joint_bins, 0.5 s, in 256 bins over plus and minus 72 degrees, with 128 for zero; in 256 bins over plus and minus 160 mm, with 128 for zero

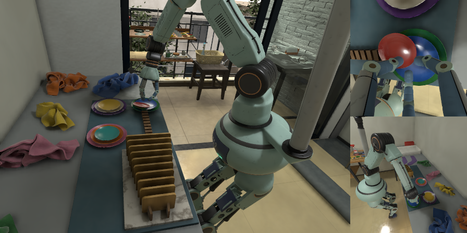R joints 51 31 110 38 46 45, 321 -299 60, 20 28 -94, -55 -76 -34, 24, tips 0 -20 147, 18 10 146, -17 10 146. Torso joints 243. Base. Camera 439 627 548, -24 -81 -53, -97 23 9

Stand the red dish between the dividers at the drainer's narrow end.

104 116 133 74 111 195 43 128 128 128 128 128 128 128 128 128 128 128 128 128
